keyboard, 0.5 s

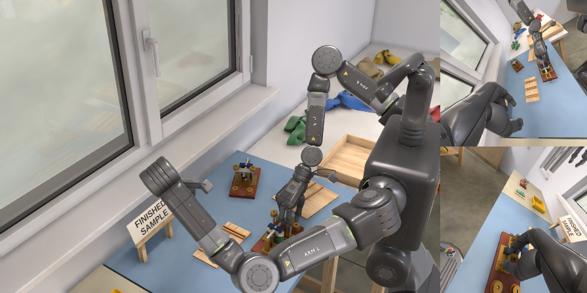R 197 1070 1195, 1 100 -2, -74 -1 -68, 15, tips 21 32 124, 23 59 124, 7 64 125, -10 43 56, -22 42 51. L -114 823 955, 0 100 1, -25 1 -97, 17, tips 15 -24 124, 15 -69 126, 7 -43 74, -10 -40 66, -21 -40 59. Base. Camera 1167, -2 54 84, 100 4 0

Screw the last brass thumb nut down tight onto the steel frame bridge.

R> e57 x15 thumb -4 -1 0 L> s1 B 0 0 0.1
